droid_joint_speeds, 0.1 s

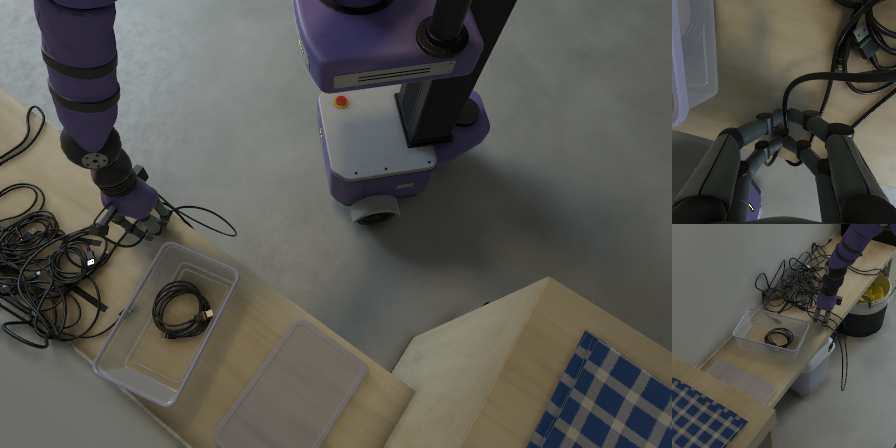R joints -34 63 -2 90 22 19 40, 524 321 21, 8 15 -99, 89 -46 0, 0, tips 18 -6 146, 18 10 146, -18 4 146, -18 -8 147. Torso joints 346. Camera 216 653 787, -7 -34 -94, -99 17 1

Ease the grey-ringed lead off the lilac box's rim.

[-0.01, 0.00, 0.00, 0.01, 0.00, -0.01, 0.00, 0.82, 0.000, -0.026, -0.003, 0.000, 0.023, 0.003, 0.000, 0.031, 0.001, 0.000, -0.018, -0.002, 0.000]
